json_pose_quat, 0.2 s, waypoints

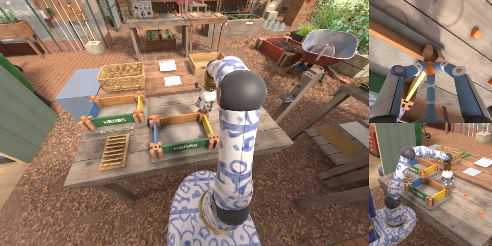R 545 -11 129, 5 5 -100, 12 -99 -4, 17, tips 0 -16 145, 13 8 146, -15 10 146. Base. Camera 17 146 642, 64 -4 -77, -7 -100 0
{"arm": {"position": [0.545, -0.011, 0.129], "rotation": [0.023, -0.998, -0.059, -0.029], "gripper": 0.017, "thumb": [0.000, -0.016, 0.145], "index": [0.013, 0.008, 0.146], "middle": [-0.015, 0.010, 0.146]}, "base": [0.000, 0.000, 0.000]}

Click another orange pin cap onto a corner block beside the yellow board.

{"arm": {"position": [0.546, -0.011, 0.125], "rotation": [0.024, -0.998, -0.059, -0.030], "gripper": 0.002, "thumb": [0.000, 0.005, 0.133], "index": [-0.013, -0.006, 0.127], "middle": [0.014, -0.007, 0.125]}}
